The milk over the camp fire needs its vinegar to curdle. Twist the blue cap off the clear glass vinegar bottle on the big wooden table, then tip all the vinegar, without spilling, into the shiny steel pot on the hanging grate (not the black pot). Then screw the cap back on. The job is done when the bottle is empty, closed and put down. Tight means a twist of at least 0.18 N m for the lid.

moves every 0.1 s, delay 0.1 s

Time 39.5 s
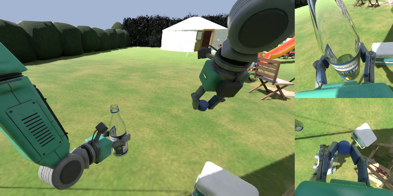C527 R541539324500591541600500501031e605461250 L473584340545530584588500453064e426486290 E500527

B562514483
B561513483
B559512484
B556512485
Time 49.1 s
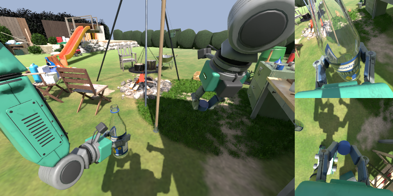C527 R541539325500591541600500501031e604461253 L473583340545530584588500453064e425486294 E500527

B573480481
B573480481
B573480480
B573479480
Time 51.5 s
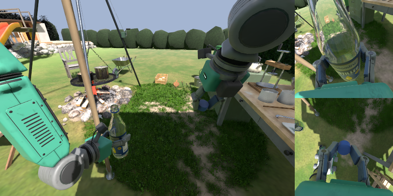C527 R541539324500591541600500501031e604461252 L473584340545530584588500453064e425486293 E500527

B523494494
B518495495
B514496496
B510497497
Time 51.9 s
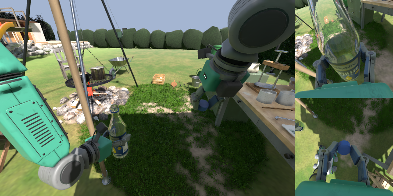C527 R541539324500591541600500501031e604461253 L473584340545530584588500453064e425486293 E500527

B506498499
hold
B503500500
B506499500
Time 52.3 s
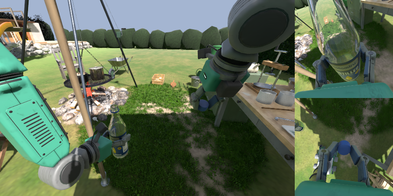C527 R541539324500591541600500501031e604461253 L473583340545530584588500453064e425486294 E500527

B511498501
B515496502
B519495502
B523495502
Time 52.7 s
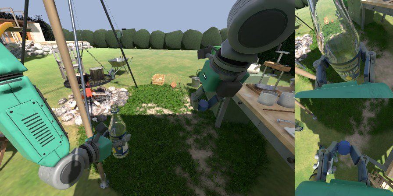C527 R541539325500591541600500501031e604461253 L473584340545530584588500453064e426486294 E500527

B527494503
B530493503
B534492504
B538492504
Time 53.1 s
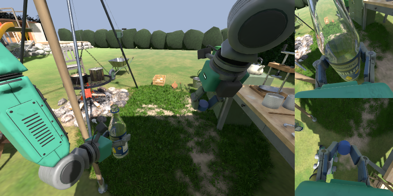C527 R541539325500591541600500501031e604461251 L473583340545530584588500453064e425486292 E500527

B542491504
B545490504
B548490505
B550489506
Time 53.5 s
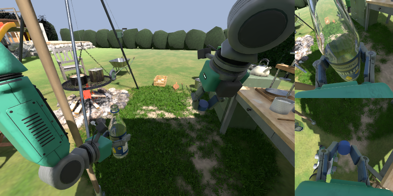C527 R541539325500591541600500501031e604461253 L473584340545530584588500453064e425486294 E500527

B553488506
B557487506
B560487506
B562486506
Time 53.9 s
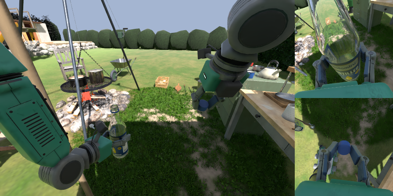C527 R541539325500591541600500501031e603461249 L473584340545530584588500453064e425486291 E500527

B564486506
B565486507
B567485507
B569485507
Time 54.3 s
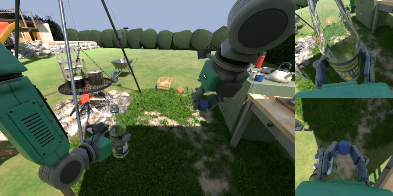C527 R541539325500591541600500501031e604461253 L473583340545530584588500453064e425486294 E500527

B571485507
B572484508
B573483508
B574484508
